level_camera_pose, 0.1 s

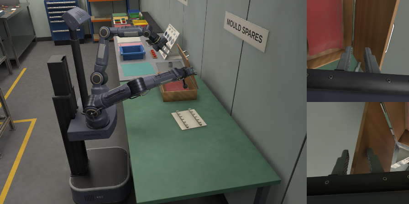R 264 732 1634, 61 29 74, -73 57 38, 36. L 103 633 1786, 68 73 6, 73 -68 7, 25. Base. Camera 948, -1 51 86, 100 2 0
R566683658561529574427557538036 L526658696568573506573432507025 B500500500

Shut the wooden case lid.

R563684658560534572429563530036
